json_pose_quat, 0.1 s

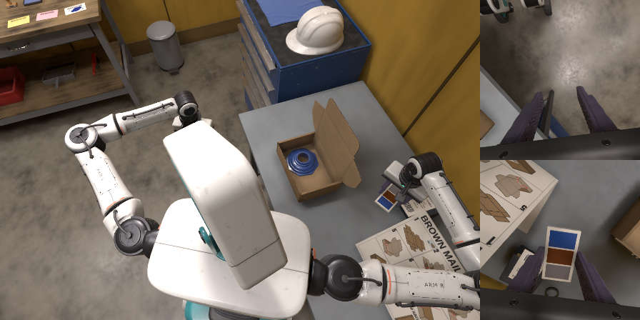R 383 -458 982, 8 -6 -100, 59 81 0, 54. L 451 233 997, 0 0 -100, 0 100 0, 60. Base. Camera -74 -80 1928, 47 15 -87, 20 -98 -6
{"right": {"position": [0.383, -0.458, 0.982], "rotation": [0.047, 0.311, 0.949, -0.016], "gripper": 0.054}, "left": {"position": [0.451, 0.233, 0.997], "rotation": [0.000, 0.001, 1.000, 0.000], "gripper": 0.060}, "base": [0.000, 0.000, 0.000]}

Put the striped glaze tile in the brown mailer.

{"right": {"position": [0.355, -0.411, 0.980], "rotation": [0.041, 0.368, 0.929, -0.018], "gripper": 0.044}, "left": {"position": [0.451, 0.233, 0.998]}}
